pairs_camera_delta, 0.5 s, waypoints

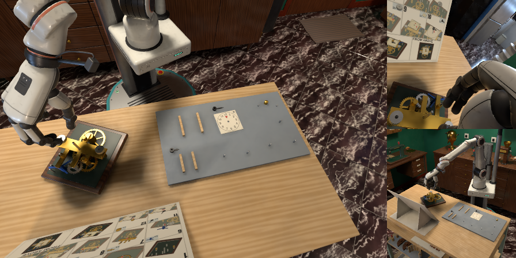R -358 6 574, -5 49 87, -57 70 -43, 30, tips 21 41 176, 33 92 178, 9 92 177, -14 57 94, -30 55 85. Base. Camera 661, 5 -49 -87

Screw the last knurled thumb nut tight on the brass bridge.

position x=+30 y=+4 z=-10 rotation rx=+1.6 ry=-15.3 rz=-28.7 grip=-1 thumb thumb_x=-1 thumb_y=+0 thumb_z=+0 index index_x=+0 index_y=+0 index_z=+0 middle middle_x=+0 middle_y=+0 middle_z=+0 ring ring_x=+0 ring_y=+0 ring_z=+0 little little_x=+0 little_y=+0 little_z=+0
